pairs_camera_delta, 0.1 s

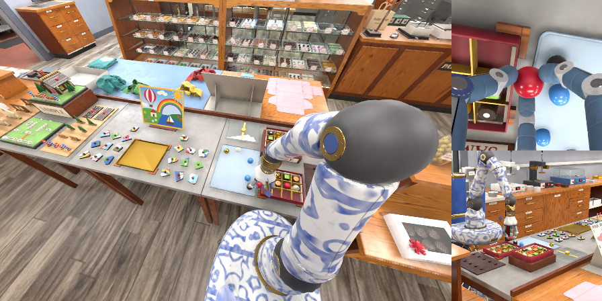R 161 158 703, -1 60 80, -83 -44 33, 25, tips 0 -18 146, 19 11 146, -18 10 146. Base. Camera 714, 0 -61 -80

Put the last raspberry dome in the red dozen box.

position x=+32 y=+9 z=+2 rotation rx=-0.1 ry=+0.0 rz=-0.5 grip=-15 thumb thumb_x=+0 thumb_y=+4 thumb_z=-2 index index_x=-6 index_y=-4 index_z=-3 middle middle_x=+6 middle_y=-3 middle_z=-3 | base forward=+0 left=+0 turn_left=+0.0
